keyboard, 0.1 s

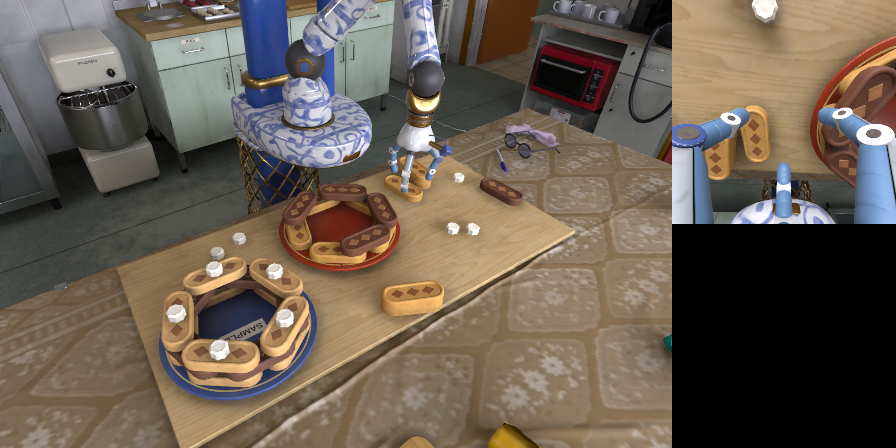R 183 594 942, -5 100 1, -99 -5 -16, 85, tips 0 -51 146, 44 25 147, -44 25 147. Base. Camera 706, 0 62 78, 100 1 0

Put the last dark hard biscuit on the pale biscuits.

> d23 w5 q2
